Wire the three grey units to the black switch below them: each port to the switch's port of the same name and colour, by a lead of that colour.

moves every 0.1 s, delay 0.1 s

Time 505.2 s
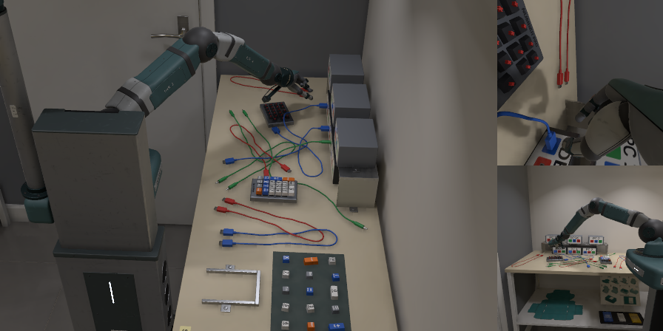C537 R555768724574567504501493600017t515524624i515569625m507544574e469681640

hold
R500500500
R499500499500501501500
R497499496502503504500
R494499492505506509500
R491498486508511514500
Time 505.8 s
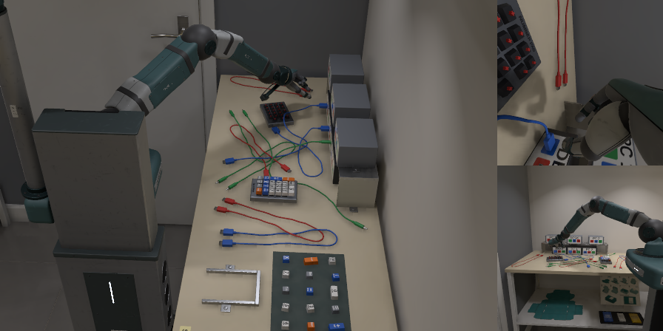C537 R553767723572570503504492600017t515524624i515569625m507544574e468678639

R488498481510515519500
R485498476512518523500
R483499473514522525500
R482499472514524526500
R482500472514524526500
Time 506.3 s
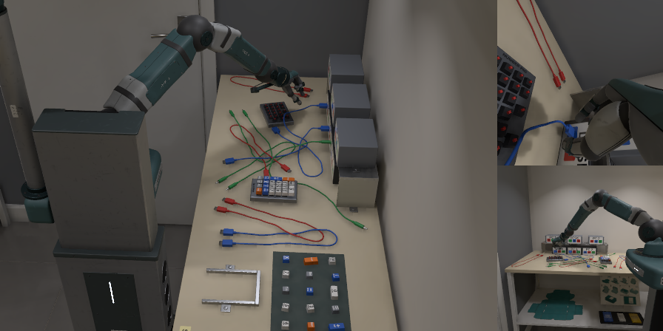C537 R546767713546589503534479592017t515524624i515569625m507544574e466670635

R483500471514525525500
R483501470514526525500
R483500470513527524500
R483502471512527523500
R484504473511525520500
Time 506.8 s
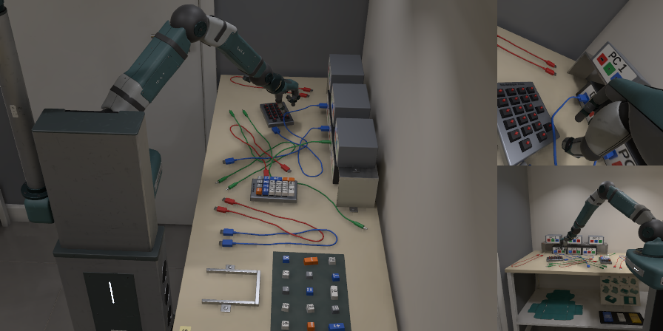C537 R535767699508599515578485561017t515524624i515569625m507544574e463660627

R485508477510522517500
R490514485506514511500
R496518493502507505500
R500514498500502502500
R501506500
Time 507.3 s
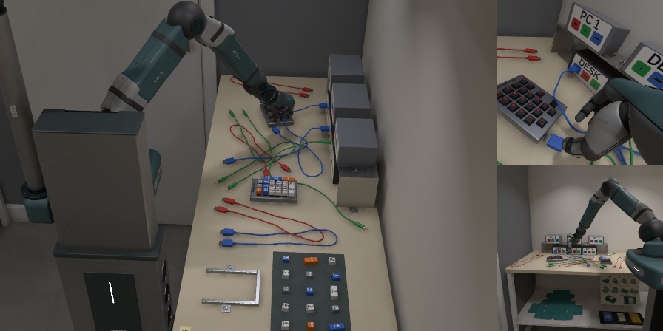C537 R528772690491595529595500532017t515524624i515569625m507544574e463657625

hold
hold
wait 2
R499500500
hold
hold
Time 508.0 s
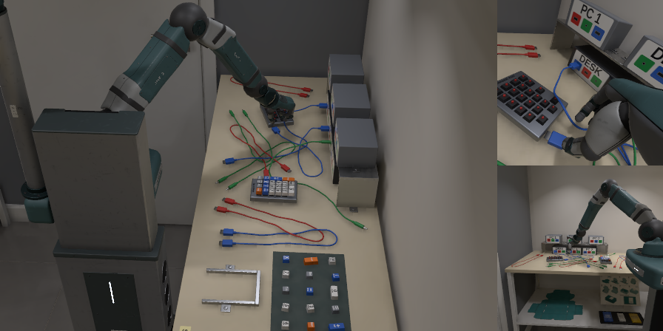C537 R528774690490595529595500531017t515524624i515569625m507544574e463658625

R500500501
hold
hold
R498506503
R496512505500499500500
R495516506
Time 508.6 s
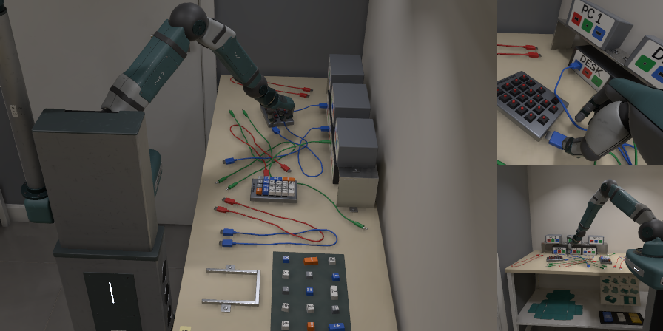C537 R528775690490595529595500531017t515524624i515569625m507544574e464659626

R496516506500499500500
R498514504
R499513502
R499512501
R499510500
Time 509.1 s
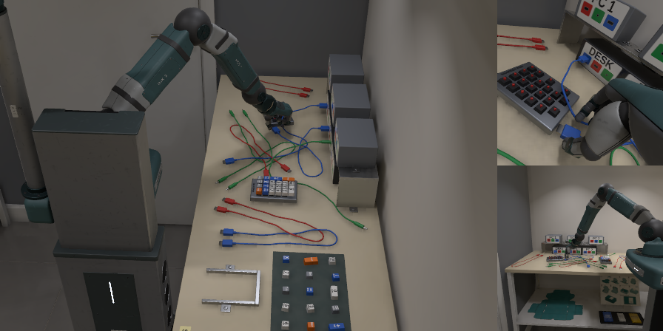C537 R526782693489595529594501533017t515524624i515569625m507544574e466664629

R499507500
hold
R500503499500500500500
hold
hold
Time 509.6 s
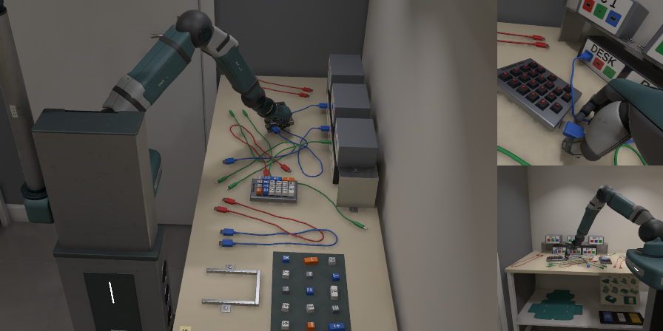C537 R526785693490595530594500533017t515524624i515568625m507544574e467665630

Rt500504500i500497500
hold
Rt500504500i500496500
Rt500504500i500496500
Rt500504500i500496500
Rt500504500i500495500
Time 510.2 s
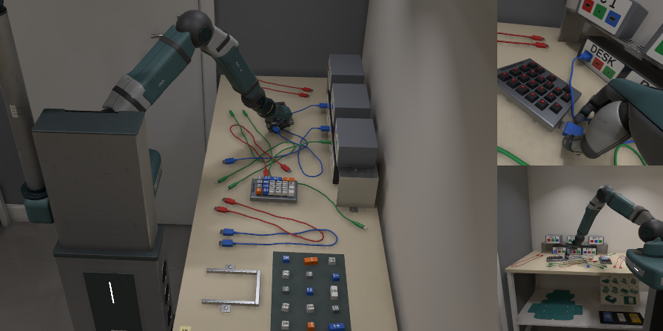C537 R527785693490595530594499533012t516528624i515566626m507544574e467665630

Rt499504500i500494500
Rt499500500i500494500
Rt499501499i500497499
Rt500511497i502489496m500500499
Rt501520494i503481493m500500497
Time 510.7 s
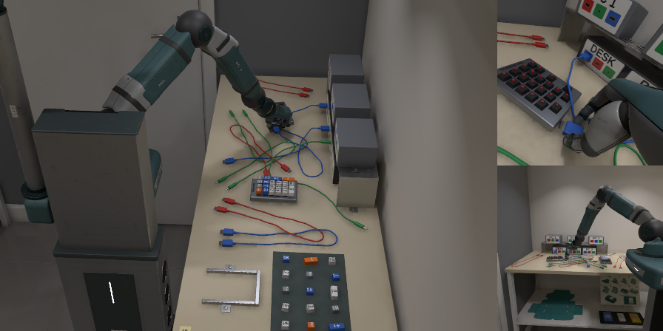C537 R527785693490595530594500533009t516529624i515562626m507544574e467665630

Rt502525492i504477491
R500501500m500500497
R498497499500499499500m500500497
R495492497m500500497
R494487495500499499500t501521493i503480492m500500497
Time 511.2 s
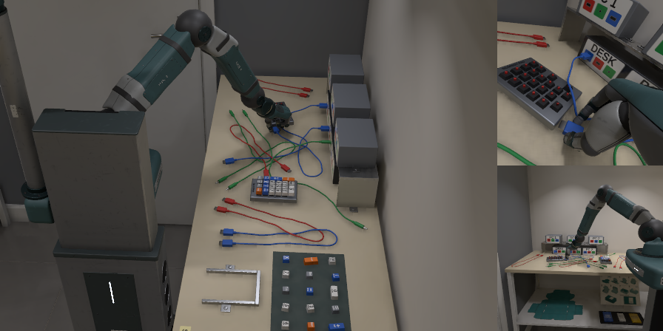C537 R525784692490595529594499534006t516531624i516560625m507544569e466664629

R494487495t500514496i502487496m500500497
R497491497t500511497i502489497m500500497
Rm500500497
Rm500500497
Rm500501498
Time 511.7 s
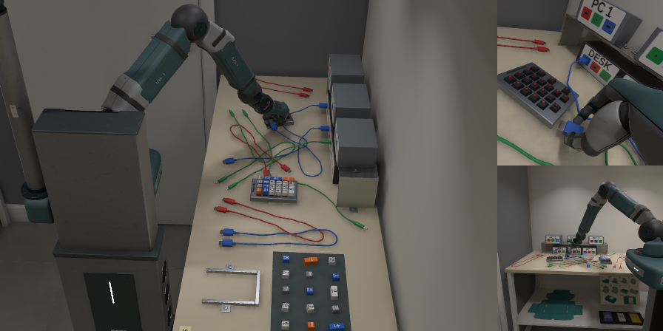C537 R524780691490595529594499534007t516531624i516561626m507544565e464660627

R498500500
R490500503500498500500
R481500506500497500500
R472500513500496501500
R468500519500495503500
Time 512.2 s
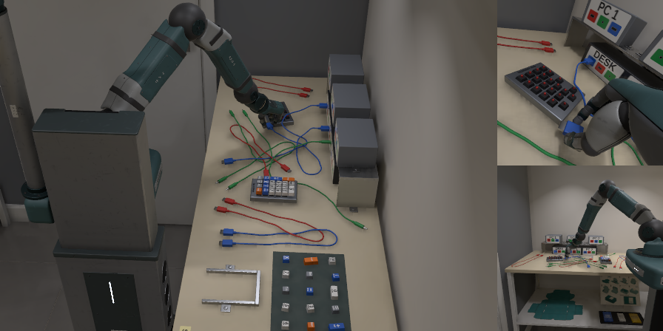C537 R519780692489595529593499537007t515531624i516561626m507545563e462659628

R472500529499495503500
R477500535499495503500
R483500540499495503500
R487501541499496504500t501513497i502487496
R490501542499497504500
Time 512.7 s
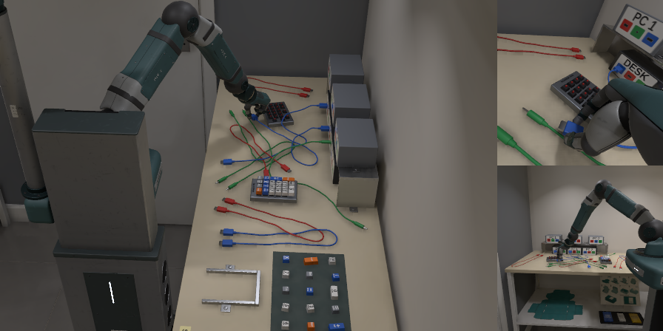C537 R507780708482595526589505545007t515531624i516561626m507545563e457661634

R492502541500498503500t501515496i502485495
R494502537500498503500t501513496i502487496m500500499
R497502529t501515495i502485495
R498502523500499502500t502517494i503483493
R498503518t501515495i502485494
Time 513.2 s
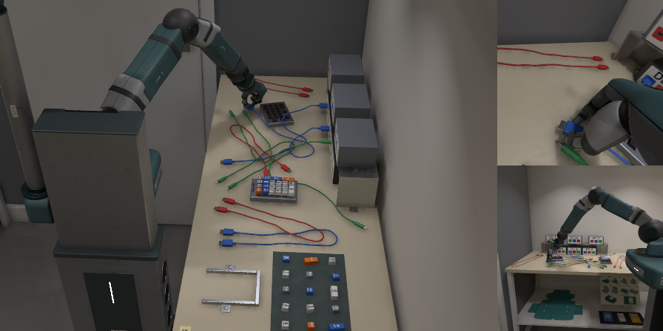C537 R504781726476594524587510548007t516531624i515561626m507545562e456669643

R498504516500499501500t501511497i502489496
R498505515
R499506514500499501500
R499505512
R500503507
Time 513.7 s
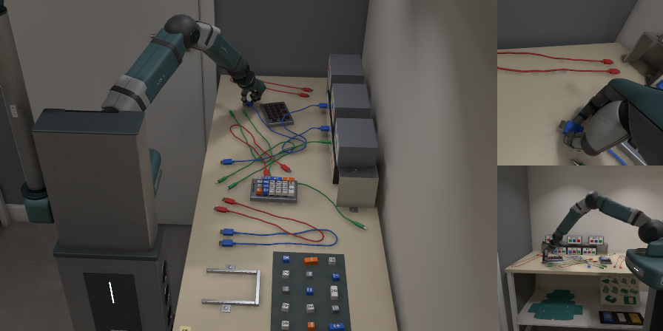C537 R503784734474594523586512549007t516531624i516561625m507545562e456676647

R500501503
hold
hold
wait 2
Rt500506499i501494499
Rt499500500i500499500
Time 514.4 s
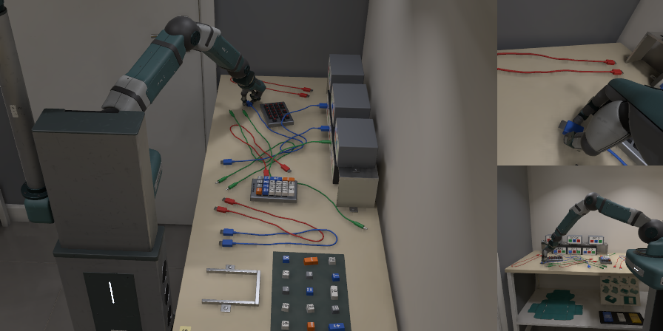C537 R503784735474594523586512549007t516531624i516561625m507545562e456677648

Rt500498500i500502500
Rt500496500i500504500
Rt500493499i500508499m500500502
Rm500499507
Rt500497500m500498508
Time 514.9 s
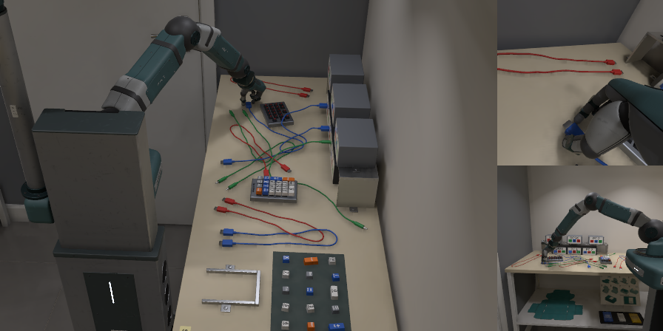C537 R503784735474594523586512549016t515525624i516567625m507545563e456677648

Rm499499508
R500496500m499500505
R500490500m500500503
R500483500m500500502
R500476500
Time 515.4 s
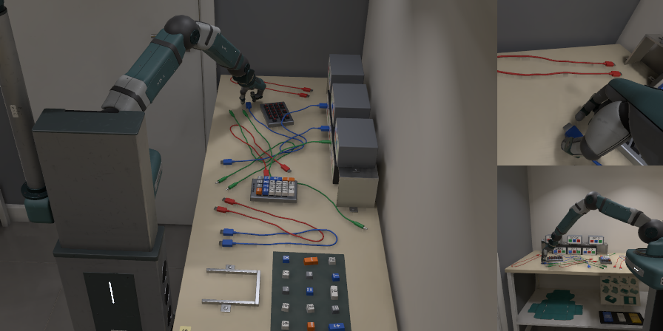C537 R503780735474594523586512549018t515523625i516570625m506543573e456675647

R500476500
R500478500
R500486500
R500493500
hold
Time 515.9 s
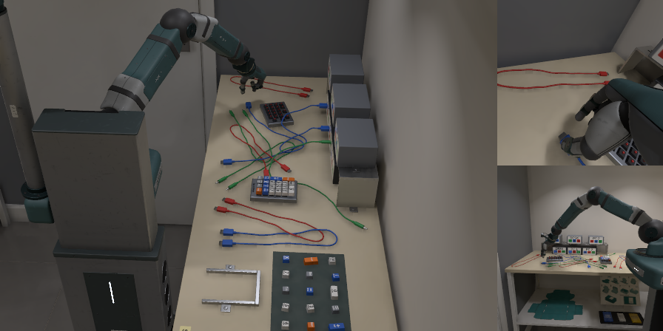C537 R503772735474594523586512549018t515523625i516570625m506543574e454670645

hold
hold
R500493500
R500486500
R500481500
R500482500
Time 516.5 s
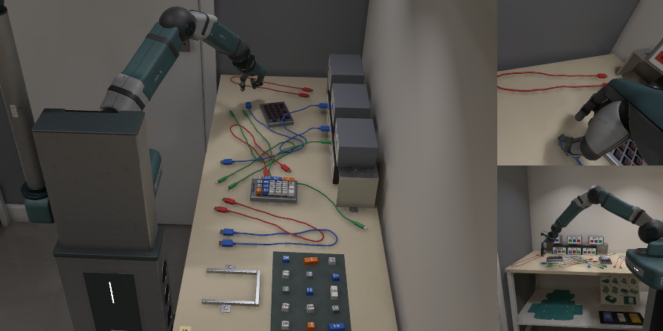C537 R503768735474594523586512549018t515523625i516570625m506543574e454669644

R500489500
hold
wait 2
Rt500499500i500501501
Rt500492501i499510502
Rt499479502i499522502
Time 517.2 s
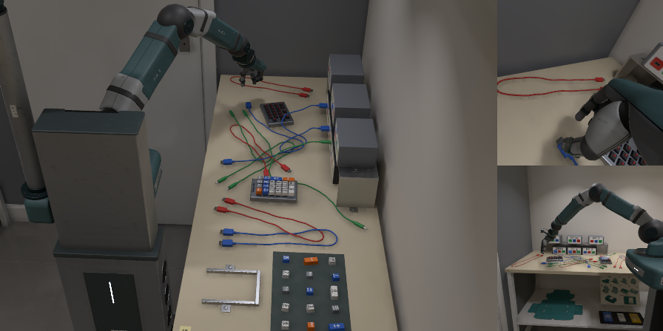C537 R503764735474594523586512549019t515523625i516572626m506543574e453666643

Rt500470500i500529499
Rt500473497i500524496
hold
Ri500505498
Rt500497499
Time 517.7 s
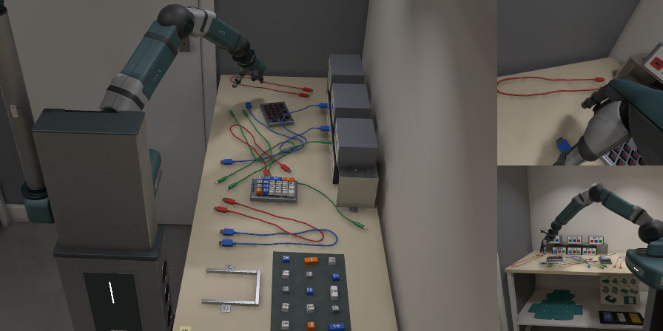C537 R503764735474594523586512549068t515489623i515601625m506543574e453666643

hold
R499499498498498500500t500511501i500489500
R498499495494493498500t500516500
R497500491490487497500t500514499i500490499
R496500487486482496500t500511493i500491488
R495500484483476495500t501512486i501488482
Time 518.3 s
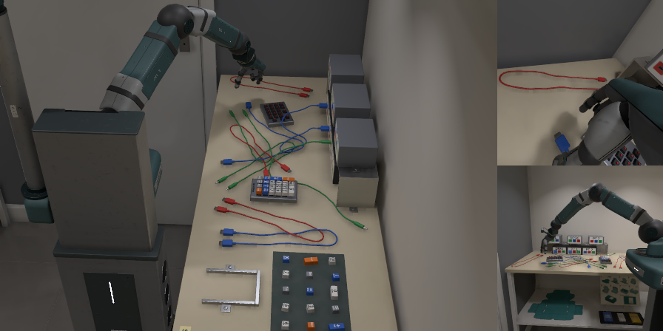C537 R502764733474596514582514556049t515502624i515590625m506543574e453666643

R494500481481471495500t501511485i501490485
R493501479480468496500t501511488i501491492
R493500479480467498500t501511494i501490498
R493500480481467499500t501507498i501494499
R492500480482466501500t500503500i501495500
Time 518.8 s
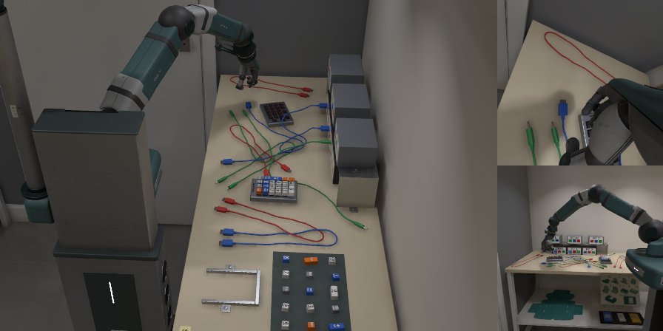C537 R499764721487594468543535583020t517522606i517571608m506543574e453669644

R492501479483465502500t500502500i500499500
R492500479484464504500t500503499i501493498m500500499
R493501480486466505500t500501500i500497500m500500501
R493501482488470506500t500503500
R495501485491475505500t501508498i501493498m500500499
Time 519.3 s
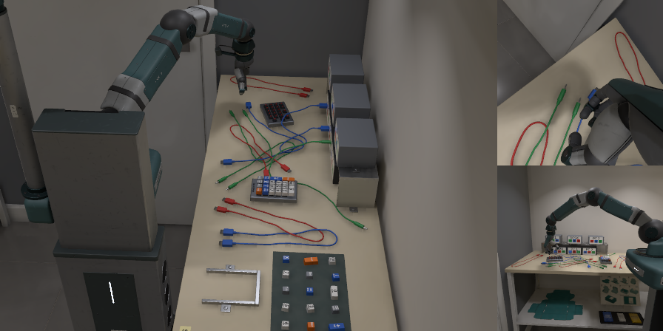C537 R497764710509582444493557582014t517525606i518565607m506543574e454672646

R496501488493481505500t501502500i500501500m500501500
R497500493495488503500t501505498i501495498m500500498
R499500497498495502500t500498501i499504501m500500501
Ri499503501
R500500500500500500500
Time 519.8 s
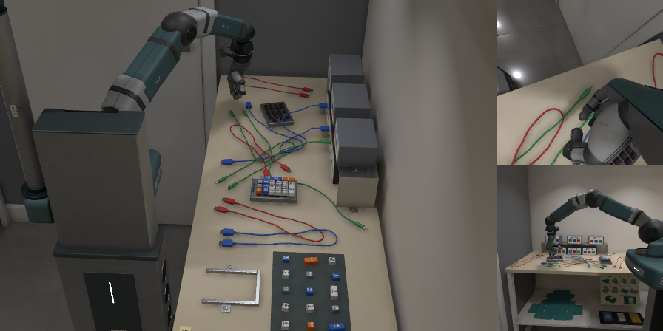C537 R495764705521577440466563570007t518531605i518562606m506543573e454674647

R500500500
hold
B504500500
B514500500
B529500500
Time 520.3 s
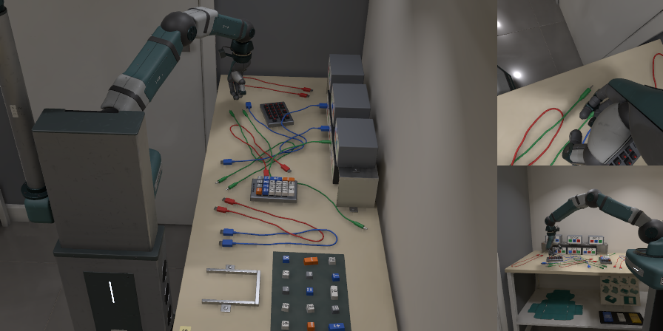C537 R495764706521577440466563570011t518528606i517566607m506543574e454674649

B543500501
B554500501
B560500501
B563500500
B559500500
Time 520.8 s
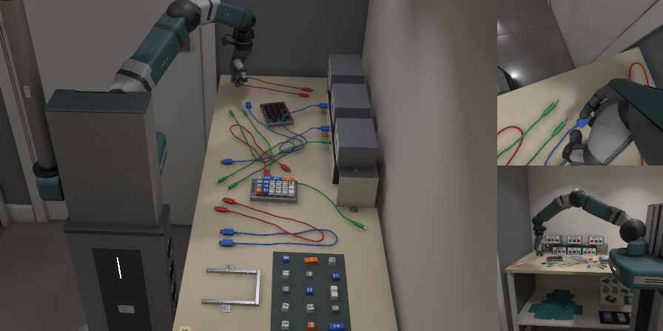C537 R497764734521577440466563570011t518528606i517566607m506543574e455674676

B552500500
B540500501
B526500501
hold
hold
